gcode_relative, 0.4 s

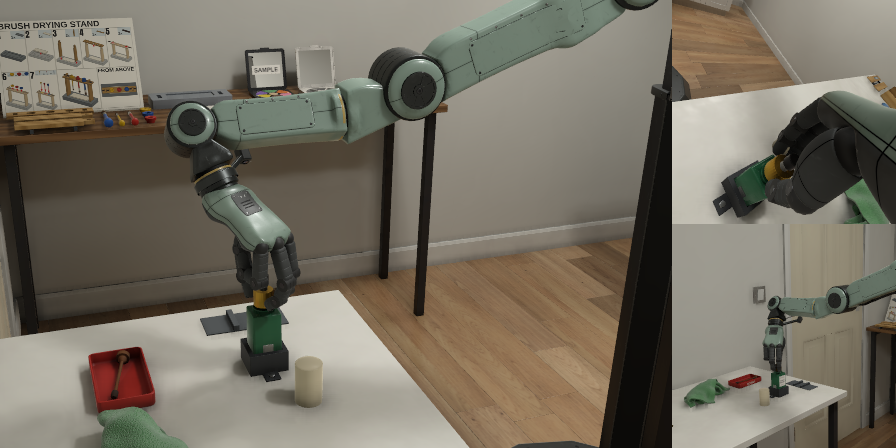R 678 215 125, 0 0 -100, -70 71 0, 30, tips 19 31 149, 31 81 150, 8 81 150, -13 48 79. Camera 720 1358 685, -12 -92 -37, -99 12 2

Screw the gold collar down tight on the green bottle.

G91 G1 X0.0 Y0.5 Z-0.3 A0.1 B0.0 C-1.3 S27.6
M100 (thumb) 0.0 1.9 0.0
M100 (index) 0.0 -1.8 0.1
M100 (middle) 0.0 -1.6 0.2
